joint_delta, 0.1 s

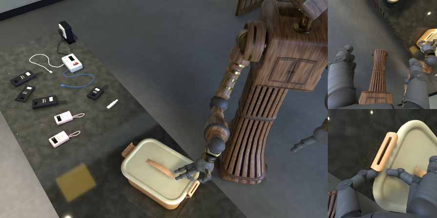R joints 25 16 85 -2 -87 77, 661 -423 146, 36 -31 -88, 8 -93 36, 17, tips 0 -19 129, 23 101 130, 0 16 130, -23 101 131. L joints 109 -21 2 7 -109 112, 686 -13 548, 0 0 -100, 0 -100 0, 126, tips 0 76 145, 23 -74 147, 0 -74 147, -23 -74 147. Torso joints 916. Camera 1371 -515 1502, -64 -7 -76, -13 99 3

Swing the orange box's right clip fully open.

R502511500536495502509t500496500i500501499m500509502r500502499 L499500503500499500500
